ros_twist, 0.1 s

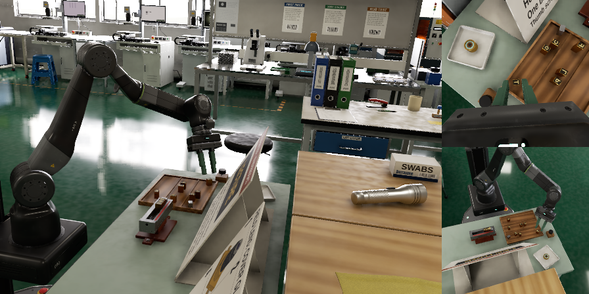R 568 230 59, 30 -37 -88, -77 -64 0, 26. Camera 833 -1041 577, -17 93 -32, 98 19 6

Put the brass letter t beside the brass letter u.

twist: {linear: {x: -0.007, y: 0.002, z: -0.067}, angular: {x: -0.01, y: 0.01, z: 0.09}}
gripper: {position: 0.026}
